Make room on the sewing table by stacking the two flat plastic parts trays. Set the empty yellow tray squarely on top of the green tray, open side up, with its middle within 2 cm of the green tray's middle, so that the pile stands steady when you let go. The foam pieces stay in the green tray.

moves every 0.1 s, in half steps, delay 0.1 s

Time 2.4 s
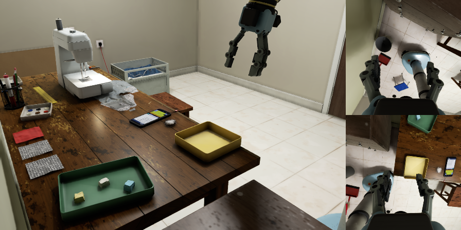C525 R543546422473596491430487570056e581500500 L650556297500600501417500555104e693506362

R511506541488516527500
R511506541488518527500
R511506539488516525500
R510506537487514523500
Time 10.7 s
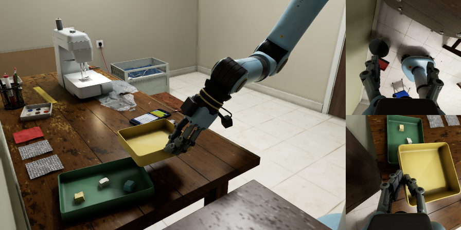C525 R495592399440580494465481592003e574551467 L650601297500600500417500555104e693551363

R418504437500506502500
R422508441498508502500
R430510446498506502500
R443512456500504502500
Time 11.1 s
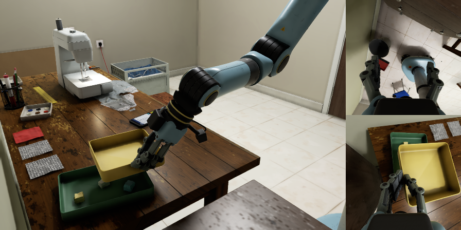C525 R476594385440580497471481594003e566543443 L650601297500600500417500555104e693551363

R456514467500504500500
R472514476
R485510487
R494506494
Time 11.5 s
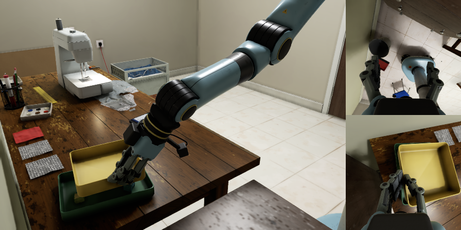C525 R466597377440580499473481594003e559530427 L650601297500600500417500555104e693551363

hold
hold
hold
hold
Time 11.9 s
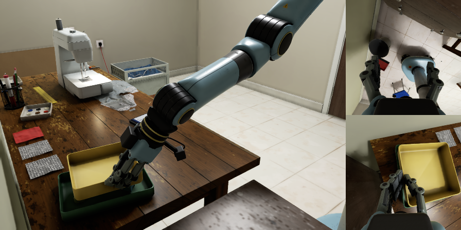C525 R465598376440580499473481594003e558528425 L650601297500600500417500555104e693551362

R502508500
R502514498500498502500
R502516498
R502512498
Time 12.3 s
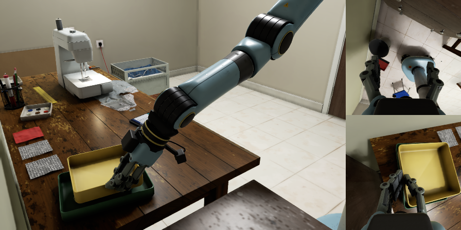C525 R465600376439579498473481594003e558527424 L650601297500600500417500555104e693551362

R500508498
R500506500
hold
hold
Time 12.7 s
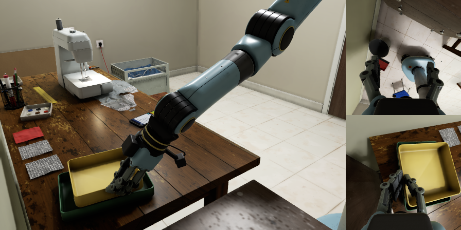C525 R465602376439579498472481594003e557525422 L650601297500600500417500555104e693551362

hold
hold
R500500502500500500526
hold
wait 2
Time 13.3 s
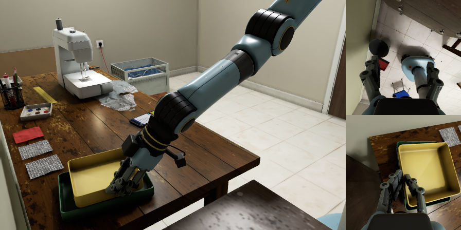C525 R465602376439579498472481594011e557524422 L650601297500600500417500555104e693551362

hold
hold
R502496500
R506484504
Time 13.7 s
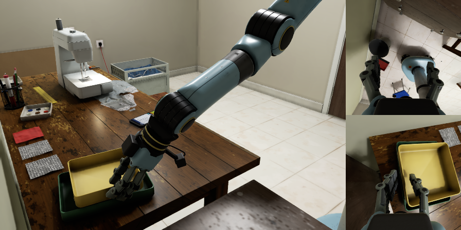C525 R465602376439579498472481594032e557524422 L650601297500600500417500555104e693551362

R512468507
R523450511
R533438514500502500540
R549436519500502500540
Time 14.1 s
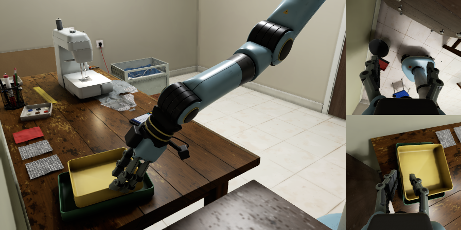C525 R468596377439579498472481594032e560534430 L650601297500600501417500555104e693551362

R562440522500502500540
R564454524502502500540
R560468522502502500540
R551480517502500500535
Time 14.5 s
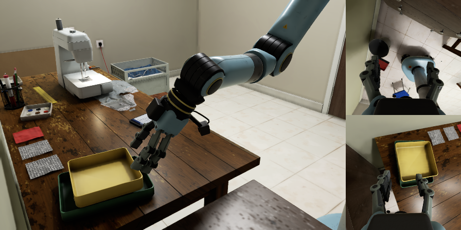C525 R480583381439579499473481594069e567544442 L650601297500600501417500555104e693551362

R539486514
R527492508500502500500
R514496505
R506498502
